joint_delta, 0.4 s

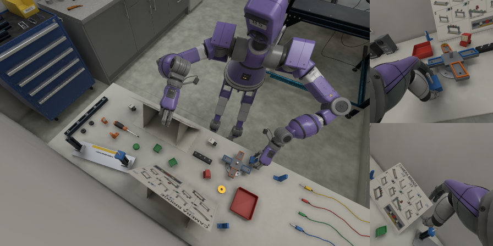R joints 88 55 -32 110 49 -86 24, 576 -300 399, 33 -15 -93, 94 12 31, 53, tips 15 13 124, 24 81 125, 6 81 125, -10 40 66. L joints 73 61 -81 111 32 -40 75, 479 175 40, -1 -31 -95, -100 2 0, 35, tips 15 -22 124, 24 -73 125, 7 -73 125, -10 -41 58. Torso joints 461. Base. Camera 956 -100 1063, -49 -16 -85, -32 95 1

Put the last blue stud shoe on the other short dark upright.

R500500500500500500500501t500500500i500500500m500500500r500500500 L521513508525532478486485t501483497i499510498m499508498r500498498
